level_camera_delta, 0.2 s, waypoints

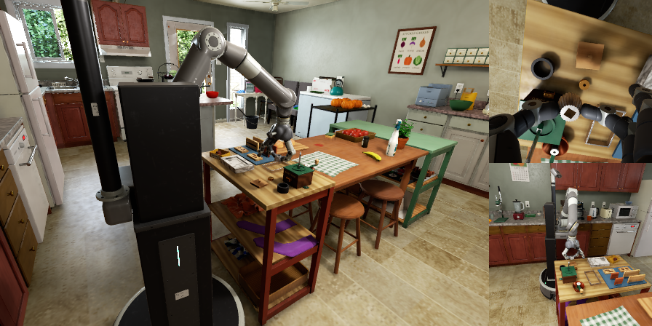R 178 425 1098, -2 100 2, -69 -2 72, 30, tips 0 -28 158, 30 99 174, 0 25 160, -30 98 175. Base. Camera 1362, 1 38 92, 100 -3 0

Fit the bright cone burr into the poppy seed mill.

R544468506500481500486t500515493i500496501m500479489r500500500 B500500500
